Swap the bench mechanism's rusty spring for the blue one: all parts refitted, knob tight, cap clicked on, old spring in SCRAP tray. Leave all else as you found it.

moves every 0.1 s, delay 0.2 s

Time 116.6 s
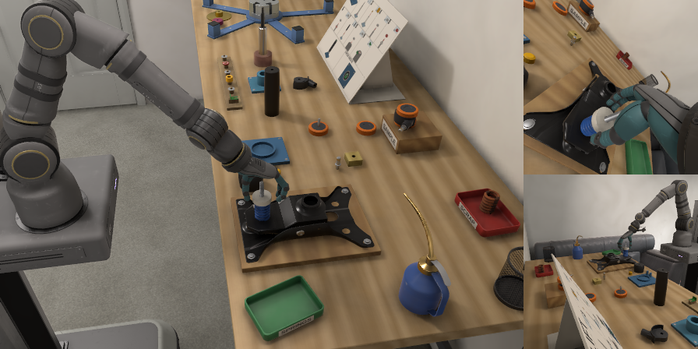C540 R501676446500600500600500505057t513504605i520574606m505574605e414581448

R500455501500484500500
R498459512500482500500
R495468527500481500500
R492482543500481500500
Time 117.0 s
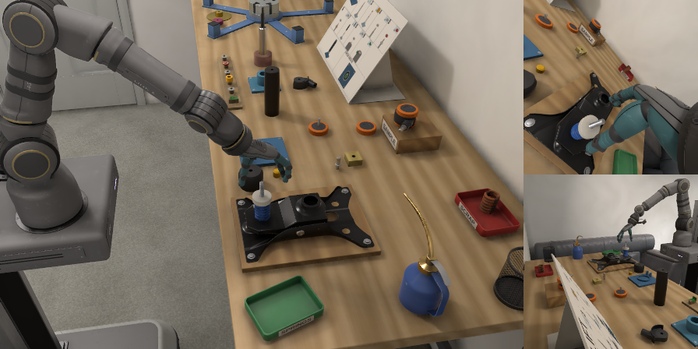C540 R501663446501600500598499522080t513493604i520586605m505586605e408579446

R490492554500481500500
R489498559500481500500
R489501560500481500500
R490508556500481500500
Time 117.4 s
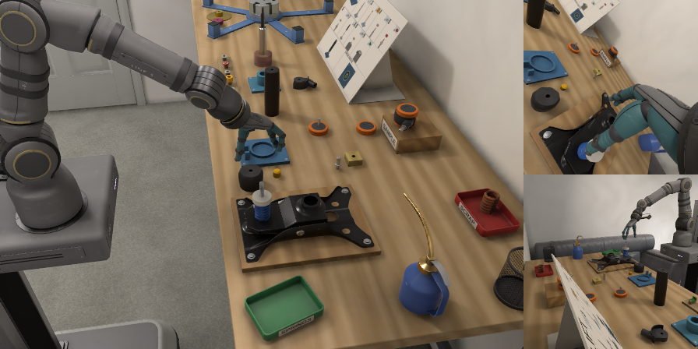C540 R498656462501600500590499544081t513493604i520586605m505586605e404577445

R491517551501480500500
R493531539501480500500e520509515
R496543527501480500500
R498553515500480500500
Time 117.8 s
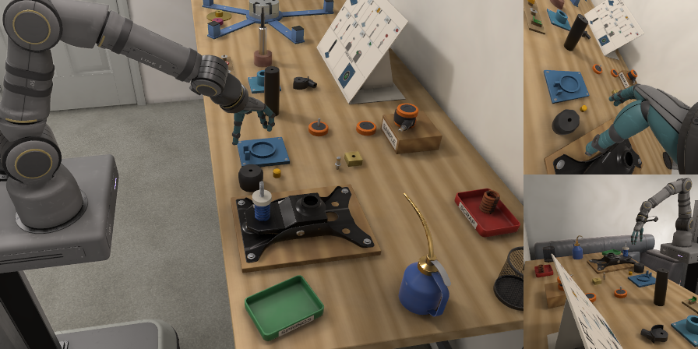C540 R494660482501600500576499565081t513493604i520586605m505586605e406578448

R500556506500482500500
R500549501500485500500
R500538499501489500500
R500522499501493500500
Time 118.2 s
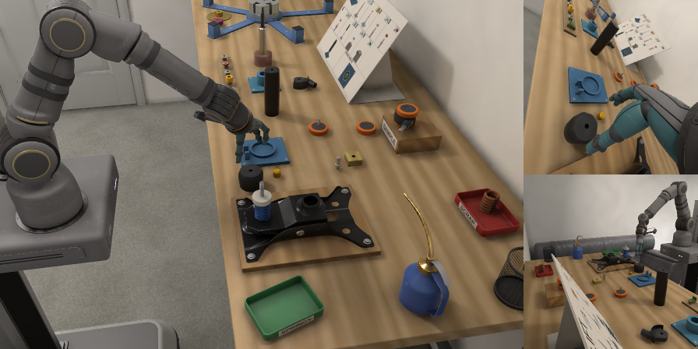C540 R493676488500600500560500580081t513493604i520586605m505586605e417584453

hold
hold
hold
hold
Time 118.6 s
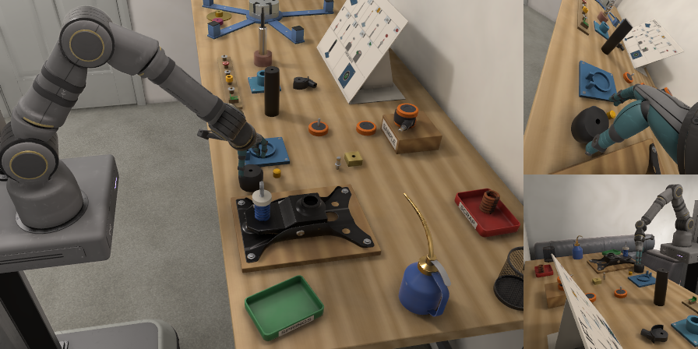C540 R493687488500600501552499586081t513493604i520586605m505586605e424588452

hold
R500510499
R500520499t500504500i500499500m500497500
R500526499t500506500i500497500m500495500
R499525499i500497500m500495500
R499516500t500505500i500496500m500495500
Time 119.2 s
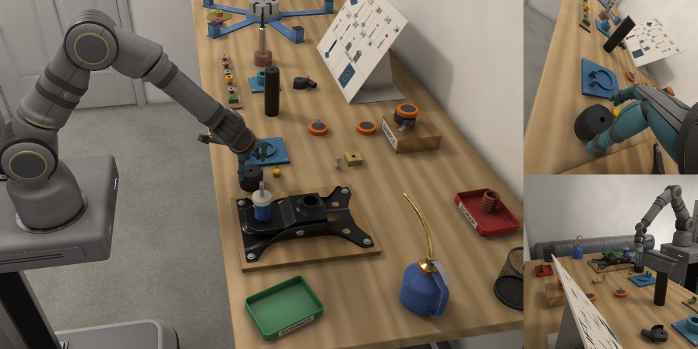C540 R493691487500600501552499586077t513495605i520585606m505584605e426590452

R500508499t500505500i500496500m500495500
Rt500506500i500496500m500495500
Rt500506500i500497500m500495500
Rt500505500i500497500m500495500
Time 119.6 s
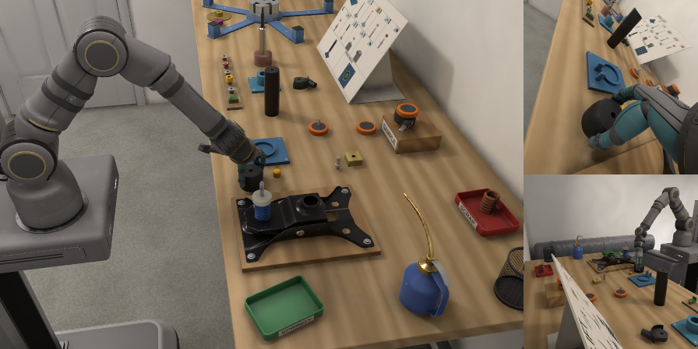C540 R493697487500600501552499585064t513502604i520579606m505578605e430593452

Rt499500500i500497500m500499500
Ri500497500m500501500
Ri500497500
Rt500501500i500496500
Rt501505500i500500499m500498500
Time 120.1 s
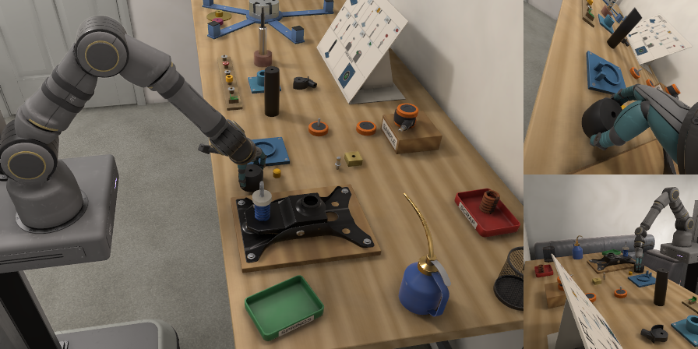C540 R493697487500600501552499586060t513503604i520575606m505576605e430593452

Rt501512500i500498500m500495500
Rt501518499i499494500m500492499
Ri499492500m500492499
R500497500t501517499i499489500m500490499
